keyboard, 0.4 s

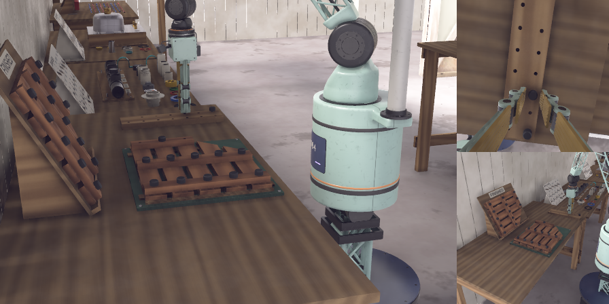R -162 558 2114, 0 100 0, -23 0 97, 35. Base. Camera 613, 0 33 94, 100 1 0

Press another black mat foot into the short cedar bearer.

> f3 x35
